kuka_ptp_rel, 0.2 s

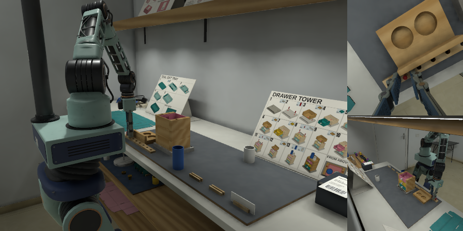R joints -65 49 -16 99 21 35 52, 342 404 41, 1 0 -100, -26 -97 0, 24. Torso joints 404. Base. Camera -213 -849 466, 53 81 -24, 83 -55 -1

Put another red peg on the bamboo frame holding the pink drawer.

PTP_REL {A1 0.02, A2 0.04, A3 0.00, A4 -0.08, A5 0.00, A6 0.06, A7 0.01}
GRIP(13.0)
